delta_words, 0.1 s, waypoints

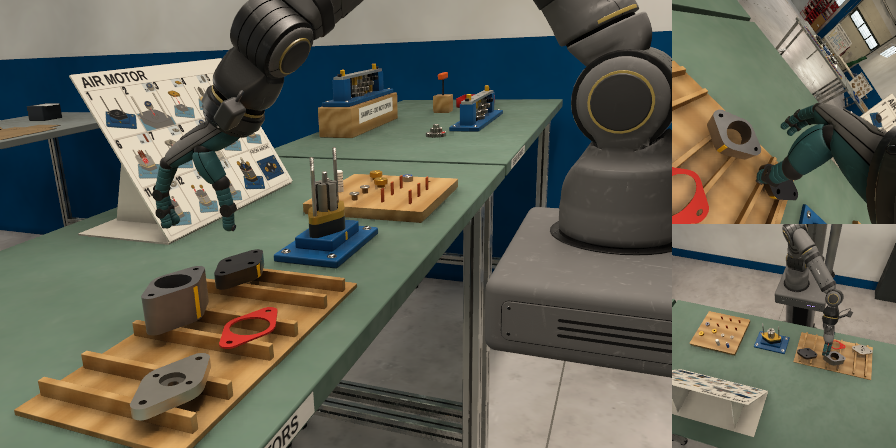R -163 193 677, 1 100 0, -92 1 38, 65, tips 13 0 105, 18 78 105, 3 78 105. Base. Camera 306, -2 29 96, 100 5 0

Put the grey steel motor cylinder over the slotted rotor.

R left 24 down 33 near 40 cw 2 tipleft 1t500500500i500500500m500500500 B500500500
